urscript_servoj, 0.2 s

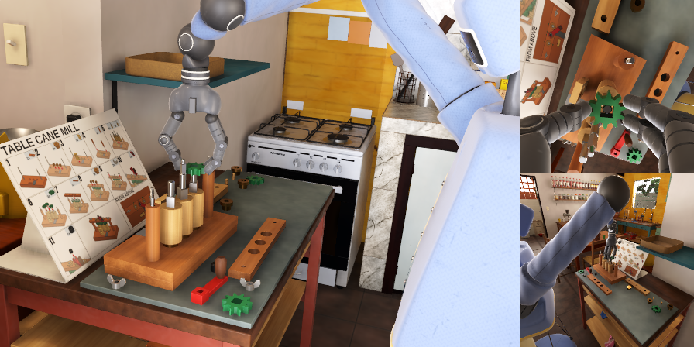R joints 136 8 -113 101 -65 41 -28, 664 110 210, -1 0 -100, -86 -51 1, 44, tips 0 -34 176, 15 31 177, -15 34 178. Torso joints 511. Base. Camera -29 1018 573, 47 -82 -32, -85 -52 6
servoj([2.3693, 0.1458, -1.9788, 1.7708, -1.1414, 0.7228, -0.4884])
rq_move(182)
set_thumb([0.000, -0.034, 0.176])
set_index([0.015, 0.031, 0.177])
set_middle([-0.015, 0.034, 0.178])
set_torso([0.511])
set_base([0.000, 0.000, 0.0000])

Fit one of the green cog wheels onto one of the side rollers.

servoj([2.3501, 0.1480, -1.9798, 1.7834, -1.1337, 0.6975, -0.4760])
rq_move(206)
set_thumb([0.000, -0.023, 0.174])
set_index([0.015, 0.027, 0.176])
set_middle([-0.015, 0.021, 0.175])
set_base([0.000, 0.000, -0.0003])
